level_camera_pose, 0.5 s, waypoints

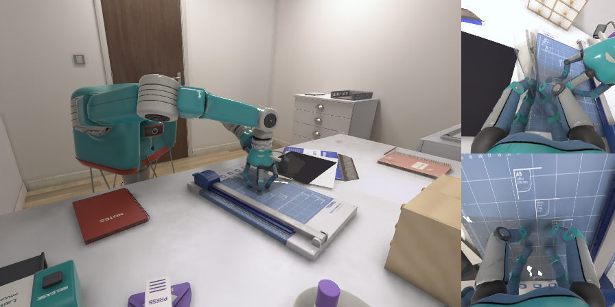R 95 346 670, 0 100 0, -100 0 6, 35, tips 0 -24 123, 23 0 123, 0 25 123, -23 0 123. L 128 299 793, 55 47 -69, -1 -82 -57, 0, tips 0 4 123, 9 0 123, 0 -9 126, -6 0 124. Camera 376, 0 34 94, 100 -1 0
R524586417500600500400500506035t500500500i500500500m500500500r500500500 L532575448555547431499418443000t500500500i500500500m500500500r500500500

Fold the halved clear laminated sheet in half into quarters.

R524588417500600500400500506033t500501500i503500501m500497500r501500501 L529575446552548429468434432000t500467468i456500447m500547440r542500445
